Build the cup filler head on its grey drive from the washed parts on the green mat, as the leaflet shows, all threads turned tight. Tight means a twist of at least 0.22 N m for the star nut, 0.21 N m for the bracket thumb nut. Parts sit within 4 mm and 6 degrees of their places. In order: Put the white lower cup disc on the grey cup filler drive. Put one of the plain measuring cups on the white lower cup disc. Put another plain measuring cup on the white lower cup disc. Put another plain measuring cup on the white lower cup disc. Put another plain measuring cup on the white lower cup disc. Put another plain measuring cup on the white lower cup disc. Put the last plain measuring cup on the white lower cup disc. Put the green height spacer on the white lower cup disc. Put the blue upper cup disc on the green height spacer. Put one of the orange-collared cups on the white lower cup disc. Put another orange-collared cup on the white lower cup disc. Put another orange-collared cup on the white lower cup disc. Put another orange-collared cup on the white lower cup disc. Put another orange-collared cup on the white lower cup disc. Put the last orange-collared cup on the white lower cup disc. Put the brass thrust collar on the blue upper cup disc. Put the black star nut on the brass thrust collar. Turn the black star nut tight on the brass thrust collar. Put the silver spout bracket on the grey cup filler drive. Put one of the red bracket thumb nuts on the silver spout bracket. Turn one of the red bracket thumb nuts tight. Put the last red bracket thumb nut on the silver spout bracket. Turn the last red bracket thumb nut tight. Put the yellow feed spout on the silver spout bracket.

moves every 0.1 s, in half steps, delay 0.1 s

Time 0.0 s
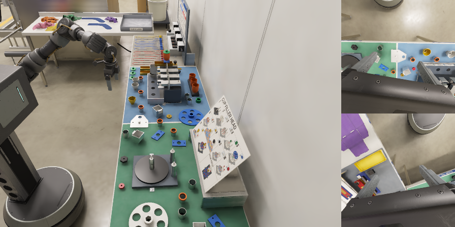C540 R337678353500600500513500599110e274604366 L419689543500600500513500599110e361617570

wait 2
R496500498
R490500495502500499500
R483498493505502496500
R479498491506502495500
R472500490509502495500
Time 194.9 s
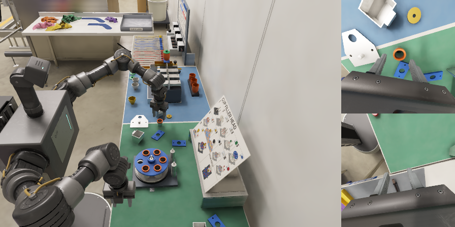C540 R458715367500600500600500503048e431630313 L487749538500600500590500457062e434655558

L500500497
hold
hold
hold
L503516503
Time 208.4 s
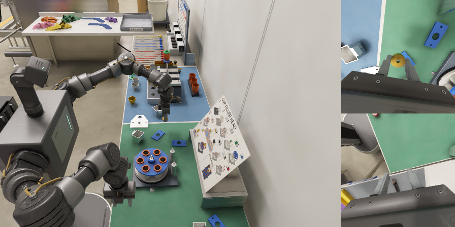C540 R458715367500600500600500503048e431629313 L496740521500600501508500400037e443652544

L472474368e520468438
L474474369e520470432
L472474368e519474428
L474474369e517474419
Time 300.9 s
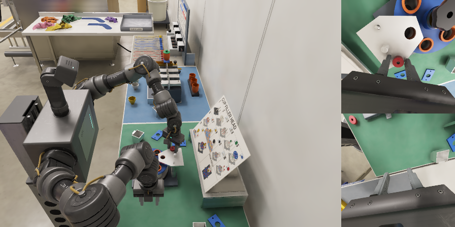C540 R484715369500600500600500503048e458629316 L508736457500600500415500553038e474637503

L498500501500388500500
L498500501500386500500
L500500500500386500500
L500500500500386500500e507518508
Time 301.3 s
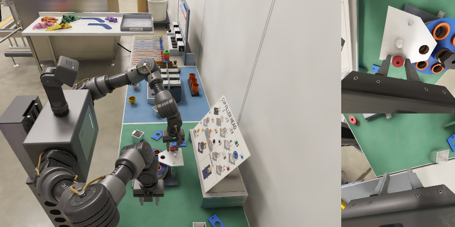C540 R484715369500600500600500503048e458629316 L508735457500600500406500467038e477643506

L500500500500386500500
L500500500500388500500
L500500500500388500500e503508503
L500500500500386500500
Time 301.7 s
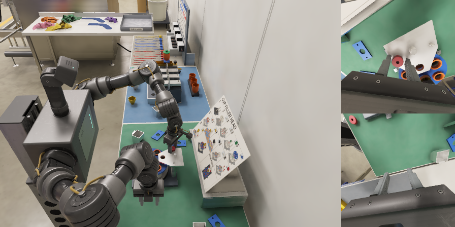C540 R484715369500600500600500503048e458629316 L508735457500600500458500409038e478647508

L499500498500386500500e499496496
L497500500500386500500
L498498501500388500500e499494496
L500500500500388500500e500498497
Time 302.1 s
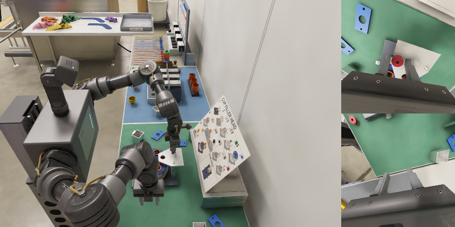C540 R484715369500600500600500503048e458629316 L508735457500600500536500407038e478647508

L500500500500386500500e498492494
L500500500500386500500
L500498500500388500500e500500500
L500500500500402500462e500498497
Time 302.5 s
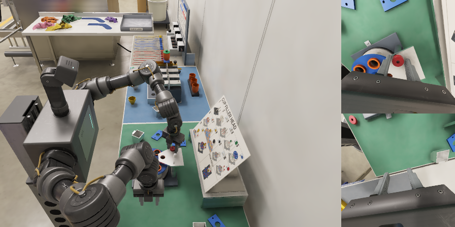C540 R484715369500600500600500503048e458629316 L508735457500600500592500461038e478647508

L498500501500444500500
hold
hold
hold
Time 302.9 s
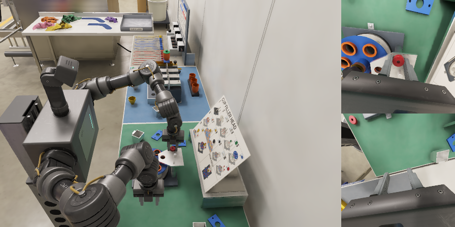C540 R484715369500600500600500503048e458629316 L508735457501600500600499495028e478646508

hold
L500500500501518502500
L500500500501562502500
L500500500500602500500e491476489
L500500500500620500500
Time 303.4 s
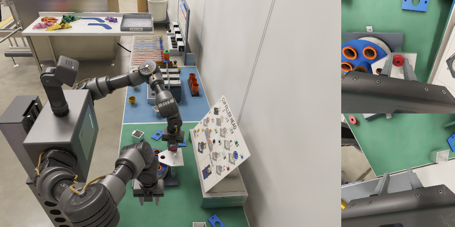C540 R484715369500600500600500503048e458629316 L508735457500600500595500468028e477644506

L500500500500624500500
L502500499500624500500
L502500499500626500500e489470481
L502500499500624500500
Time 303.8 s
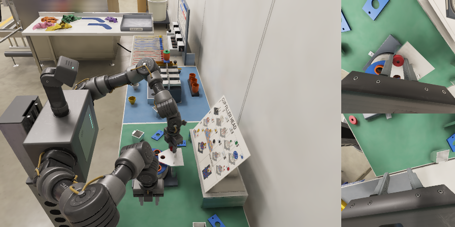C540 R484715369500600500600500503048e457630316 L508735458500600500546500411028e476640505

L502500499500624500500
L503500497500624500500e491484487
L503500497500616500500
L502500496500592500500e495492491
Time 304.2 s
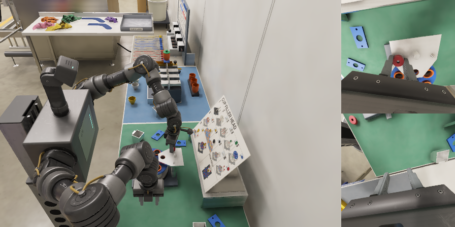C540 R484715369500600500600500503048e458629316 L508736458500600500462500407028e474635502

L502498496500570500500e501502502
L502498496500562500500
L500498494499560498500
L500498494499560498500e500500500
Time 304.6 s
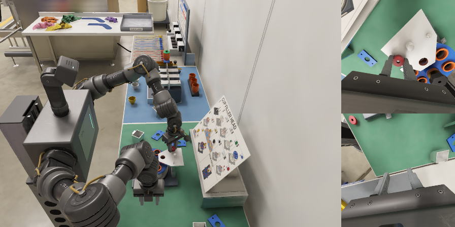C540 R484715369500600500600500503048e458629316 L508736458499600500415500447028e473634500

L500498494499558498500e504506505
L500498494500560500500
L500498494500560500500
L500498494498560501500e503506503
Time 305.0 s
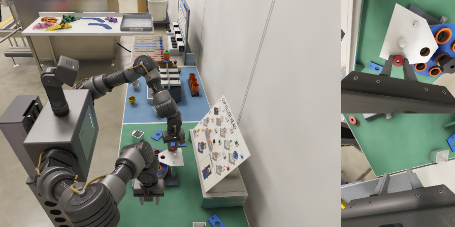C540 R484715369500600500600500503048e458629316 L508736458500600501401500485028e473634500

L499498493497560500500
L498498494497560500500
L499498496500560500500e500500503
L499498498500560500500
